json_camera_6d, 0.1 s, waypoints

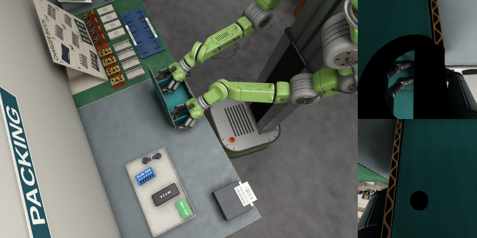R -87 -159 1164, -71 52 47, 42 85 -32, 19, tips 18 -20 145, 18 15 144, -18 13 143, -18 -19 145. L -11 12 1098, -72 51 47, 38 86 -35, 25, tips 18 20 145, 18 -21 145, -18 -15 143, -18 19 146. Base. Camera 1886, -2 -36 -93
{"right": {"position": [-0.087, -0.159, 1.164], "rotation": [0.563, 0.032, 0.826, 0.418, 0.851, -0.318], "gripper": 0.019, "thumb": [0.018, -0.020, 0.145], "index": [0.018, 0.015, 0.144], "middle": [-0.018, 0.013, 0.143], "ring": [-0.018, -0.019, 0.145]}, "left": {"position": [-0.011, 0.012, 1.098], "rotation": [0.585, 0.077, 0.807, 0.377, 0.855, -0.355], "gripper": 0.025, "thumb": [0.018, 0.020, 0.145], "index": [0.018, -0.021, 0.145], "middle": [-0.018, -0.015, 0.143], "ring": [-0.018, 0.019, 0.146]}, "base": [0.000, 0.000, 0.000]}

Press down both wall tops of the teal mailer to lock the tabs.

{"right": {"position": [-0.088, -0.162, 1.155], "rotation": [0.533, 0.064, 0.843, 0.397, 0.861, -0.317], "gripper": 0.029, "thumb": [0.018, -0.023, 0.146], "index": [0.018, 0.023, 0.146], "middle": [-0.018, 0.021, 0.146], "ring": [-0.018, -0.023, 0.146]}, "left": {"position": [-0.002, -0.002, 1.060], "rotation": [0.691, -0.032, 0.723, 0.399, 0.850, -0.343], "gripper": 0.030, "thumb": [0.018, 0.022, 0.146], "index": [0.018, -0.023, 0.146], "middle": [-0.018, -0.022, 0.146], "ring": [-0.018, 0.024, 0.147]}, "base": [0.000, 0.000, 0.000]}
